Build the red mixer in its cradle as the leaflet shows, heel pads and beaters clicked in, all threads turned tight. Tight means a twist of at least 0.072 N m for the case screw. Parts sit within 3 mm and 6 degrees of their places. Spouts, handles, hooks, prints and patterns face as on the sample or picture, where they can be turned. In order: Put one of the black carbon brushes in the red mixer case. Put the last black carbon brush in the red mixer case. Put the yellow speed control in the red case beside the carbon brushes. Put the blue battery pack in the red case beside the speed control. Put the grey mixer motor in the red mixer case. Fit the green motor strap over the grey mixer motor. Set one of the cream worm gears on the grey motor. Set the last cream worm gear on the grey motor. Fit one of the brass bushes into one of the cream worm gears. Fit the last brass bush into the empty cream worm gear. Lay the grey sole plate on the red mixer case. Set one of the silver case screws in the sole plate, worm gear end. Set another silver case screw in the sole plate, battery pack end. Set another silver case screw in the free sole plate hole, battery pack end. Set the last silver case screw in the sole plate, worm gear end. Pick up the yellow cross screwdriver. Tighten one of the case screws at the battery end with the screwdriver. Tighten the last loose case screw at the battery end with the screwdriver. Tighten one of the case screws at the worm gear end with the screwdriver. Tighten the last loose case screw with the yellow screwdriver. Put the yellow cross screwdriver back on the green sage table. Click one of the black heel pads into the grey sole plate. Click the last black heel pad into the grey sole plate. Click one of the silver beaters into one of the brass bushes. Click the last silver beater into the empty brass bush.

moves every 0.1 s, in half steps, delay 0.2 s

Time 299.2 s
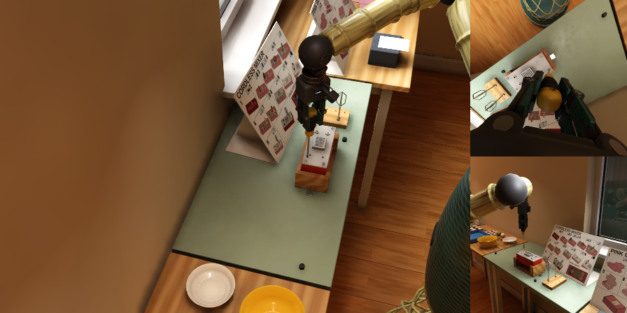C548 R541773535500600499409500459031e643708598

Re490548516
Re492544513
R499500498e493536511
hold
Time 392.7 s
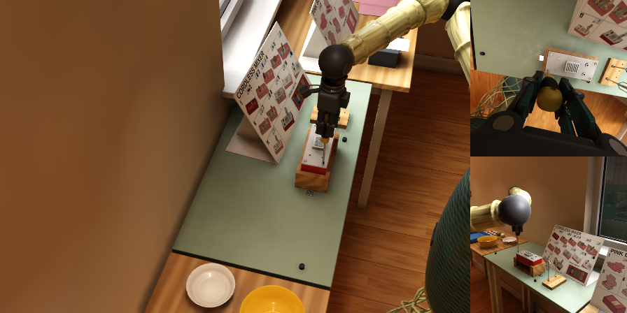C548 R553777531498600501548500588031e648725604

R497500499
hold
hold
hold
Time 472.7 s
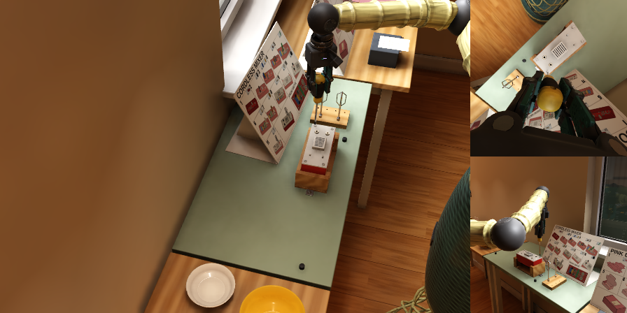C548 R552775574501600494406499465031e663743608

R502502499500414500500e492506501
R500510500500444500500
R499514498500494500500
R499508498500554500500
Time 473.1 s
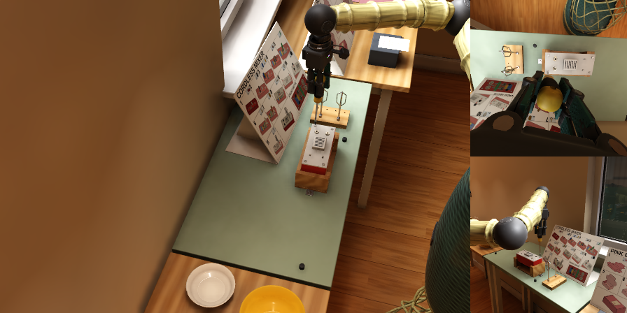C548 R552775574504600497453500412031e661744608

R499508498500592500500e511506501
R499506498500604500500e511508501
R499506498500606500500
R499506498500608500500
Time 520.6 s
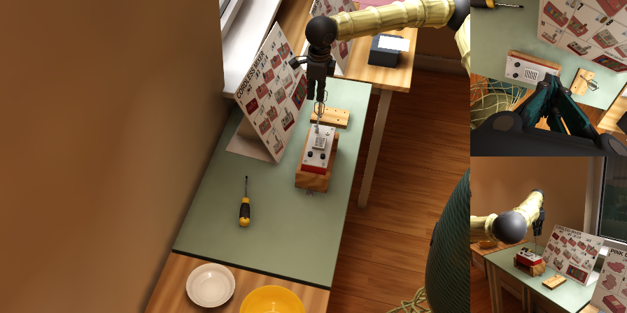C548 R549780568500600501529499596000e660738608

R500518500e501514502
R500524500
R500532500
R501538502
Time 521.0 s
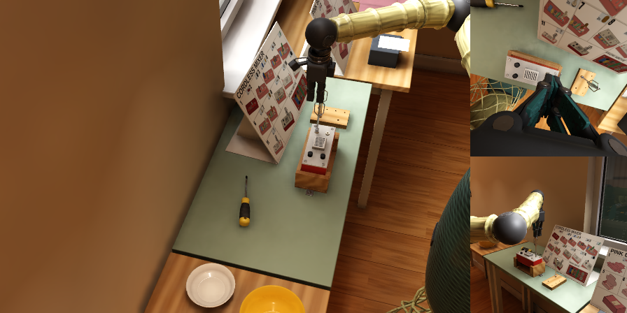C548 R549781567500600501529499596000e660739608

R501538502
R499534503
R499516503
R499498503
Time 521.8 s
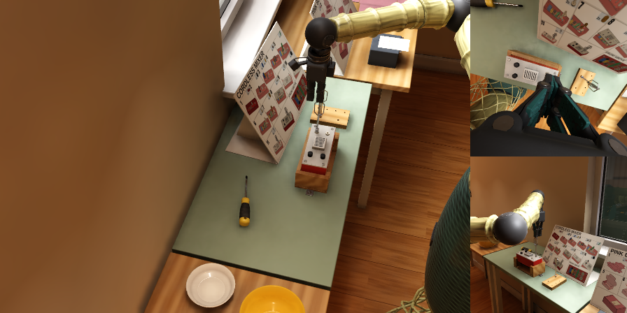C548 R549780568500600501529499596000e660739608

R499484504
R504468513500500500540
R516466535500500500540
R526478559500502500540e539514502
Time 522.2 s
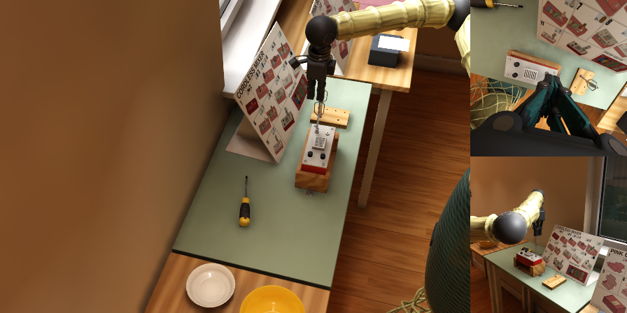C548 R549778569500600501529499596000e661739608

R535494579500502500529
R537510587
R539522586
R537534580
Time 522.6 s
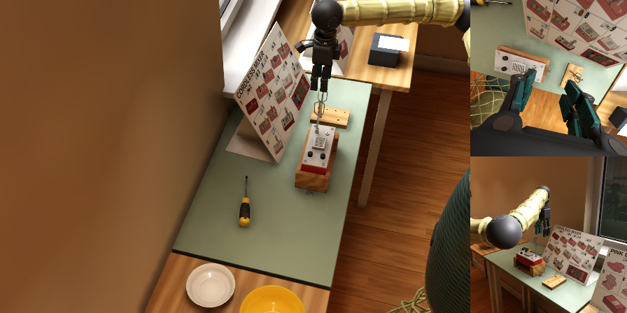C548 R555775582500600500530500595056e668740608

R533550573
R528564565500500500500
R520568548e531530498
R514564529
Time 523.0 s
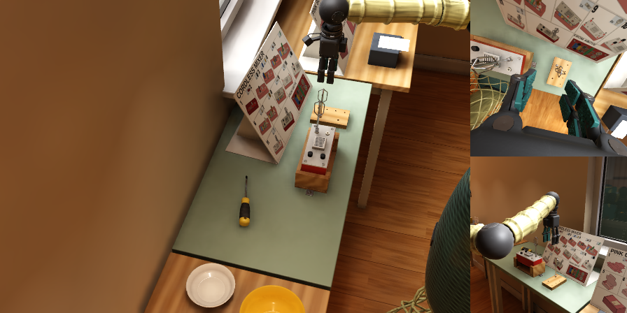C548 R562784599500600500530500595056e679745607

R506554511
R503538503
R502518499
hold
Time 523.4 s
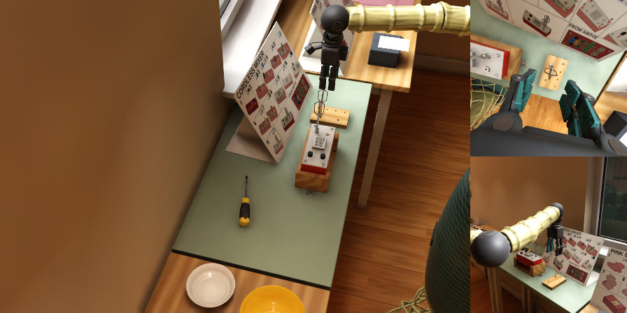C548 R565797605500600500530500595056e684750607

hold
hold
R497514497500502500490
R497530497
R497544499
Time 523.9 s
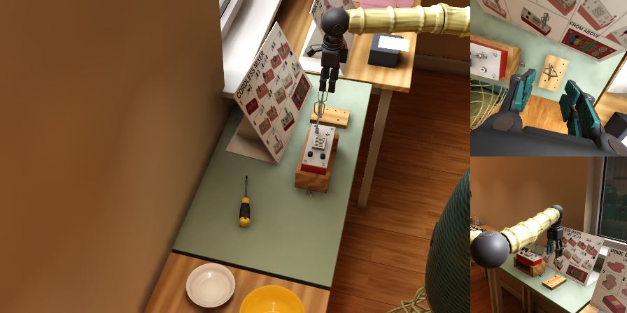C548 R565798605500600500530500595056e684750607

R500546500502502499500
R500544500
R501538497500500500500
R499528498
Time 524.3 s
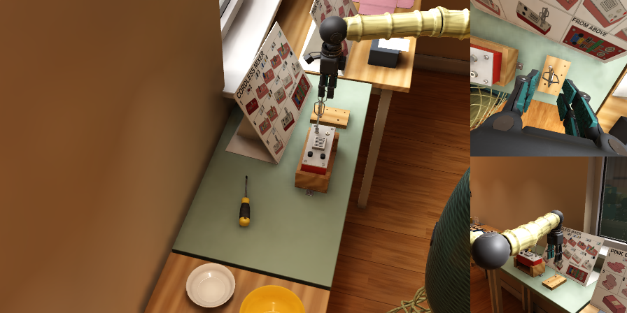C548 R564806605500600500531500595046e684751607

R499518498
R499508498
hold
hold
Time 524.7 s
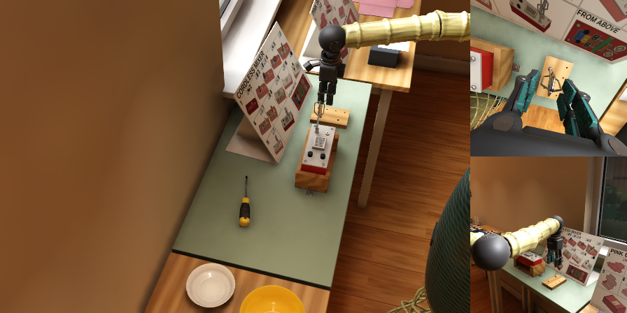C548 R564813605500600500531500595046e684752607

R500500500500500500474
hold
hold
hold
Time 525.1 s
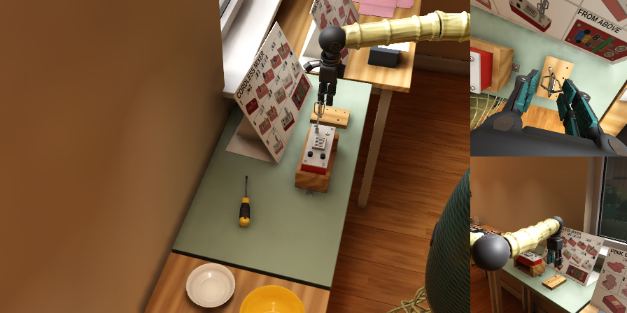C548 R564814605500600500531500595041e684752607

R501490497
R499474498
R499458496
R498446494
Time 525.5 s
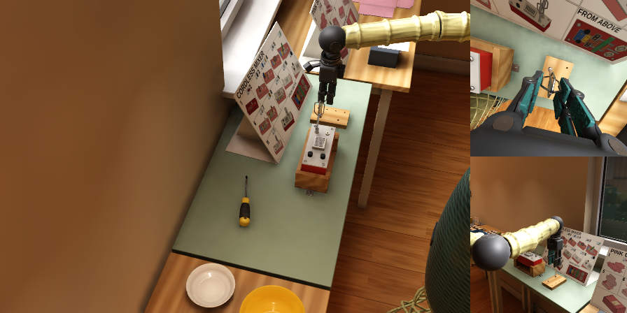C548 R565812605500600500531500595031e684752607

R500432487e500492500
R501418477500498500500e494490500
R500416460e492486501
R500420441
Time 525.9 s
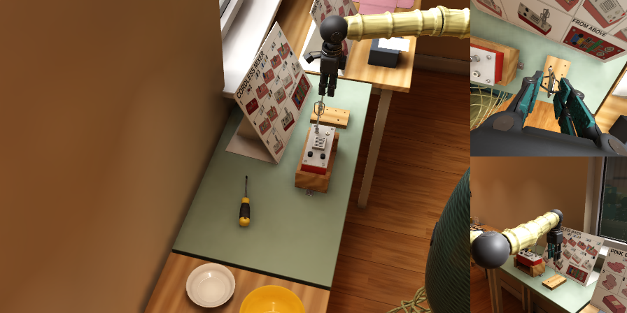C548 R565800604500600500531500595031e684750607

R498432425
R499444414
R500460405
R501476401497498499500
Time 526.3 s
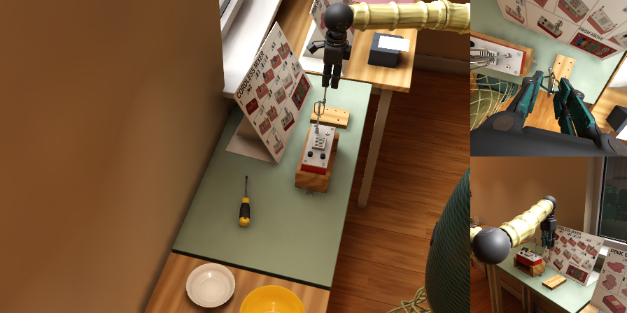C548 R565785593500600501530499595031e682747607

R500492403e473492502
R499508414
R500524437
R501530464
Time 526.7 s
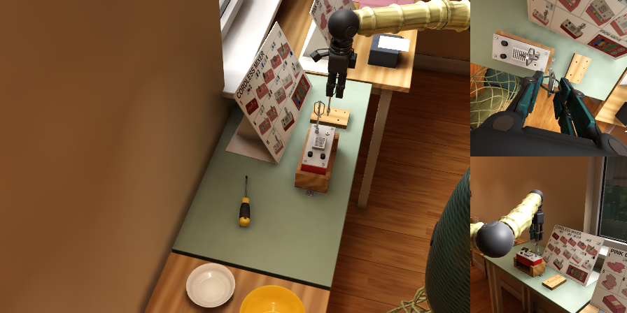C548 R565780571500600501530499596031e676743608

R501526485
R499514496
R499504498
hold
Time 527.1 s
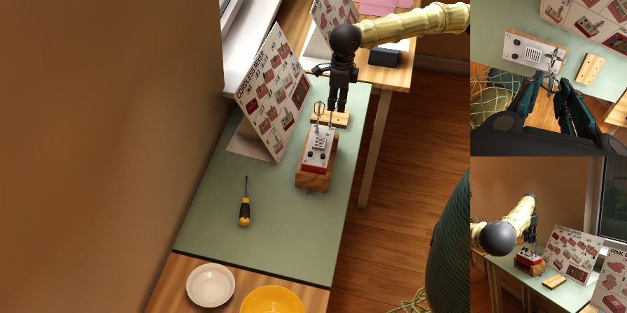C548 R565785564500600500530500596031e676744608

hold
R499500496
R496504495
R494506494502500499500
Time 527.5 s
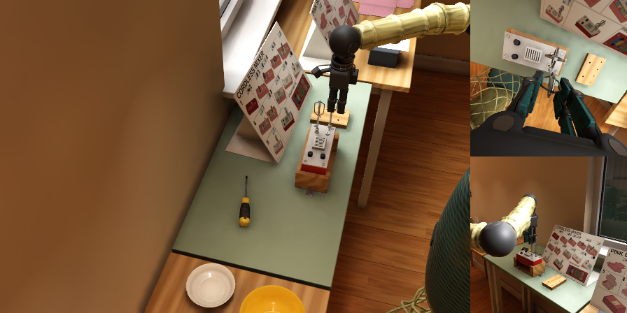C548 R565785564500600500530500596031e676744608

R496508493
R499508496
R499510498
R499500498
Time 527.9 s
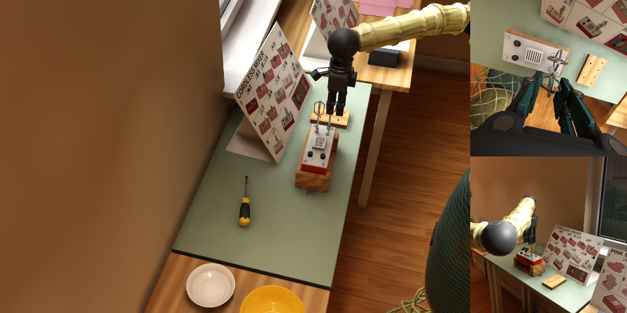C548 R564787563500600501530499596031e674744608

hold
R500500500
hold
hold
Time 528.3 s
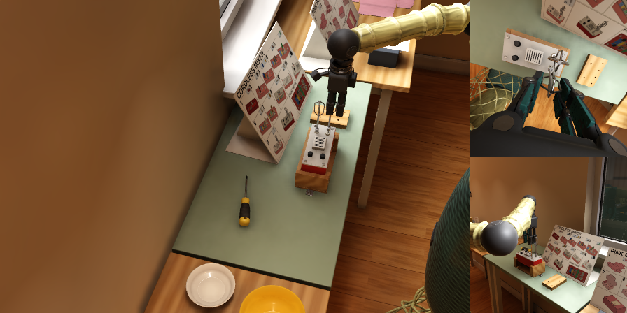C548 R564787563500600501530499596031e674744608

hold
hold
R498498501
R498496501
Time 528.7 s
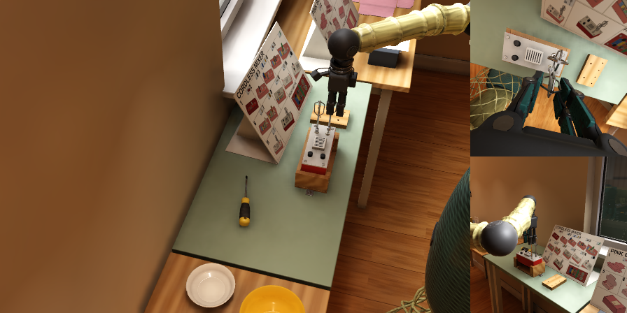C548 R565787563500600500530499596031e674744608

R497498499
R497504499
R499508498
R499510498
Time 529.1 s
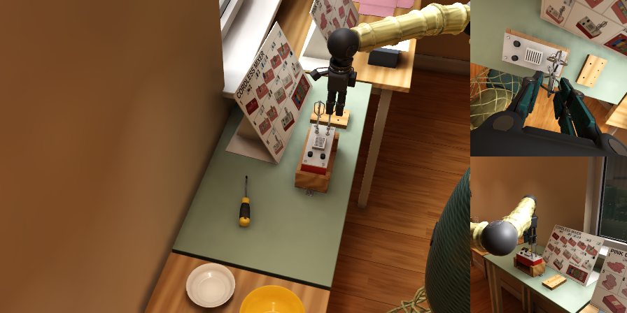C548 R564787563500600501530499596031e674744608

R499510498
R499510498
R502510499
R502510499
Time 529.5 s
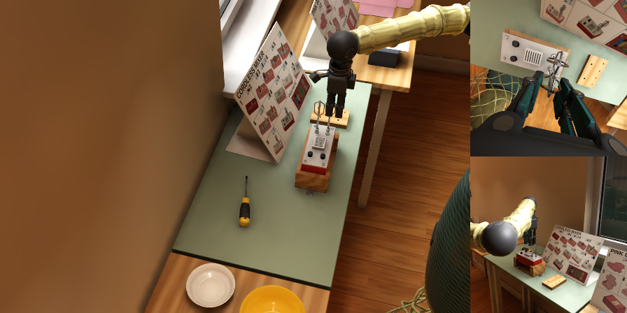C548 R564789563500600501530499596031e674744608

R500510500
R499510498
R499500498
hold
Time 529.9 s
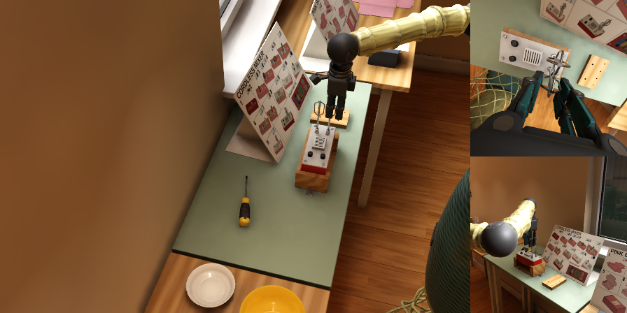C548 R564791563500600501530499596031e675745608

hold
hold
hold
hold
R500502500
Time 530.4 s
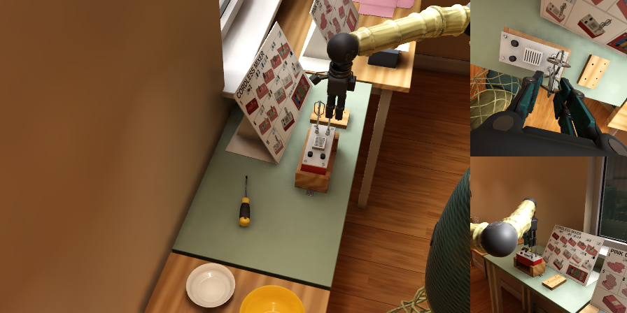C548 R564791563500600500530499596031e674744608

R500506500500500500510
R500506500500500500508
hold
hold
R499494498
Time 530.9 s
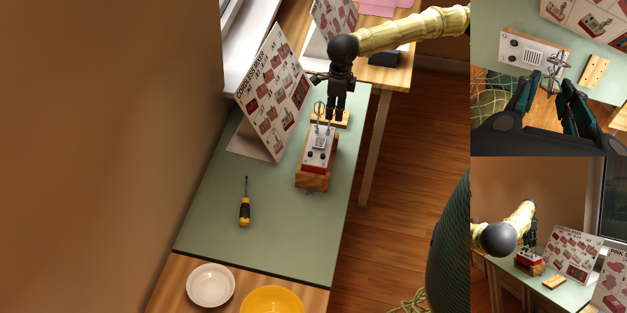C548 R564792563500600500530500596039e675745608

R499476496
R499458498
R499448498
R499448498500500500461
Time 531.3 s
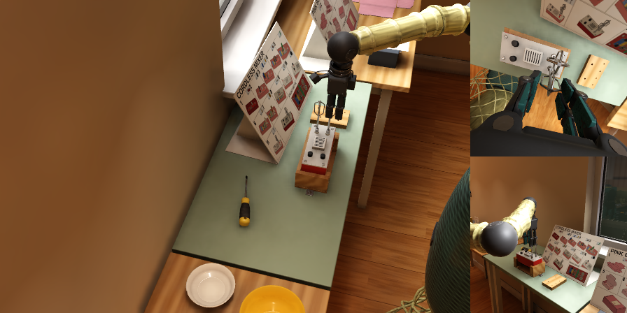C548 R564789563500600500530500596039e675744608

R499466498
hold
hold
R500502500
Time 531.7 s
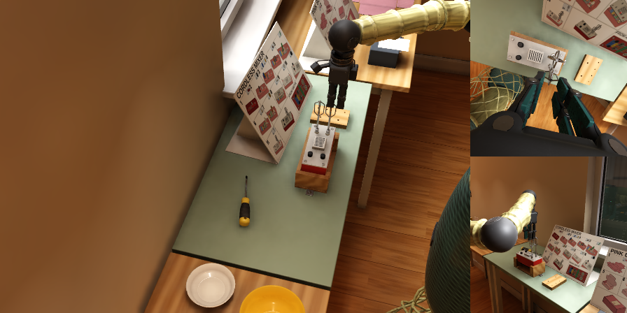C548 R564780563500600500529500596013e674741608

R499506498
R499514498
R500520500
R500528500
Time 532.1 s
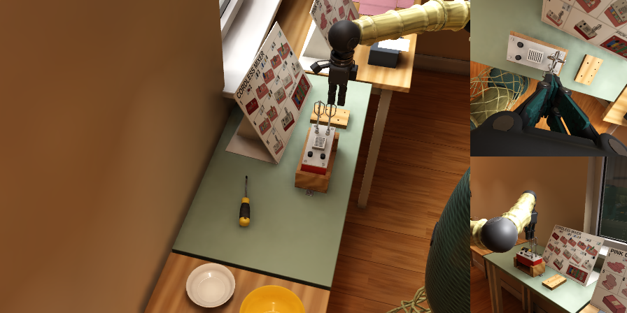C548 R564781563500600500530500596000e674741608

R500534500
R501540502
R501542502
R501538502
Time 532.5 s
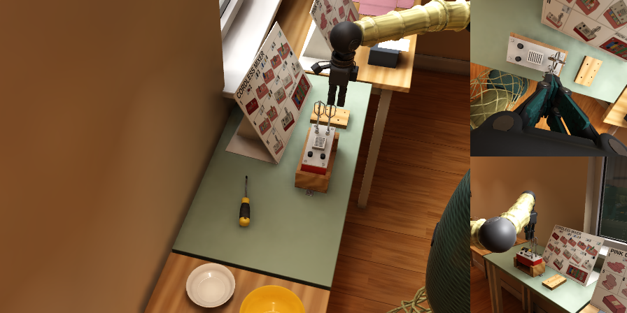C548 R564781563498600501530499596000e674741608

R501520502e490510501
R501502502
R500498500
hold
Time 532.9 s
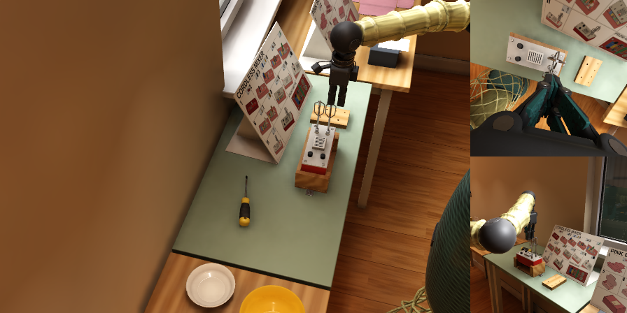C548 R564781563498600501530500596000e675742608

hold
hold
R500484500
R500464500
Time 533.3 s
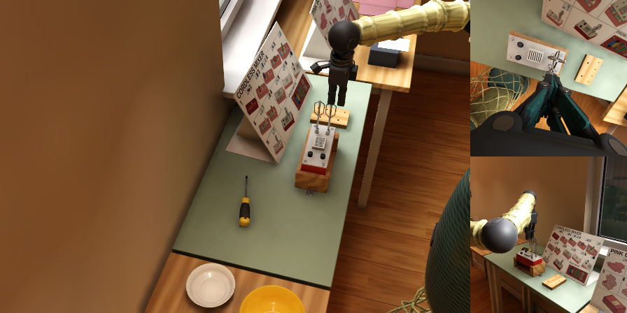C548 R564781563500600500530500596000e674742608

R505444496
R516434491500500500540
R535436486500500500540
R557446481500500500540
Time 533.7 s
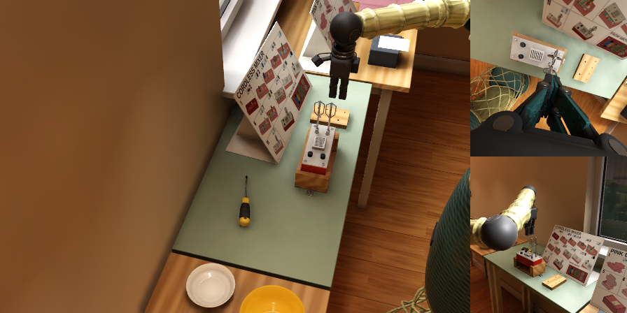C548 R565772563500600500530500596000e674739607

R565464479500500500539
R562480477
R549492482
R534498489
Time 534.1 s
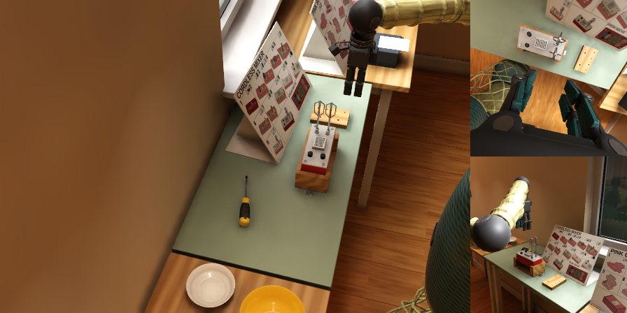C548 R579762559499600501530500595060e683739606

R519502494
hold
R499500498
Re494506502
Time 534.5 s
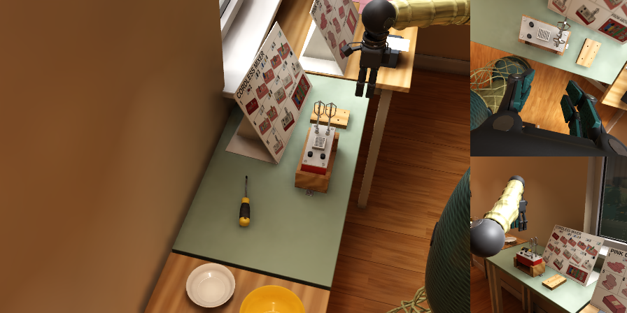C548 R583762557499600501530500595060e687740606

hold
hold
hold
hold
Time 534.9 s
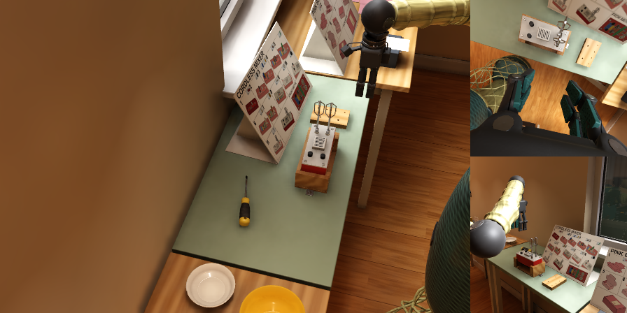C548 R583762557500600501530500595060e686741606

hold
hold
hold
hold
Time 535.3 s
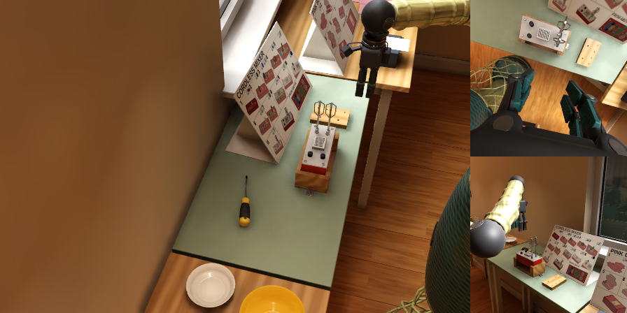C548 R583762557500600501530500595060e686741606

hold
hold
hold
hold
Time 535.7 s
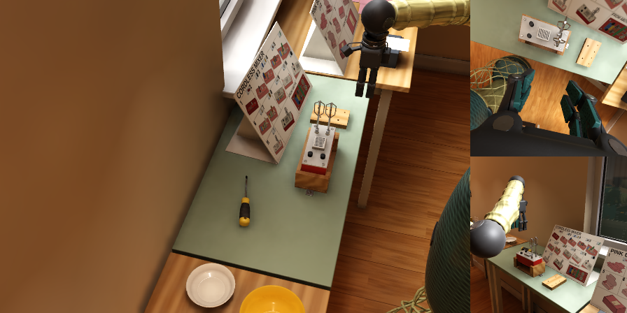C548 R583762557500600500530500595060e686741606

done
